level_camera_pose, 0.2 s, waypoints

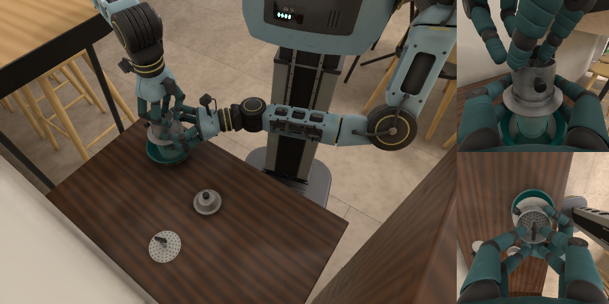R -169 497 480, 1 100 0, 53 0 85, 18, tips 19 -17 131, 19 18 131, -19 15 131, -19 -12 130. L -181 560 492, -99 7 -13, -13 0 99, 52, tips 19 34 131, 19 -34 131, -19 -38 131, -19 38 131. Base. Camera 654, -4 80 60, 100 5 0
R458624370501600500553500585018t500500500i500500500m500500500r500500500 L455640373401507487487500599052t500500500i500500500m500500500r500500500 B500500500

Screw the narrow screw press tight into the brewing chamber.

R458624373500600500488500599032t500493500i500506500m500508500r500489500 L455640373401507487486500599038t500474493i500543482m500547483r500453481 B500499500
